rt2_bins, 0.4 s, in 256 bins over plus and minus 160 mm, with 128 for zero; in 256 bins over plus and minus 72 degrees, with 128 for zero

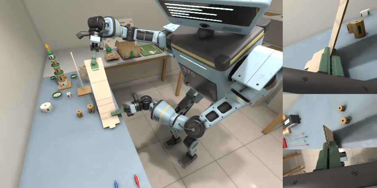R 581 -309 276, 41 51 -76, -10 -80 -59, 2. L 576 -130 34, 99 -12 0, -10 -81 -58, 2. Base. Camera 705 402 626, -39 -65 -65, -86 51 0

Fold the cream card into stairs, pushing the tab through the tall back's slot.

0 129 127 131 123 129 128 255 129 133 135 143 126 128 255 128 128 128
